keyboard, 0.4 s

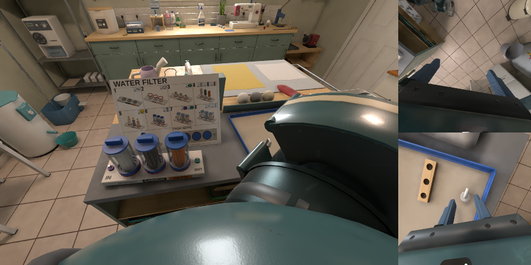R 535 463 428, 25 94 23, 67 0 -74, 42. L -509 199 -164, 0 100 0, -71 0 -71, 110. Base. Head -45 46. Camera 1406, 0 72 70, 100 0 0

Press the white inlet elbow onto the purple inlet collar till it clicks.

R> f39
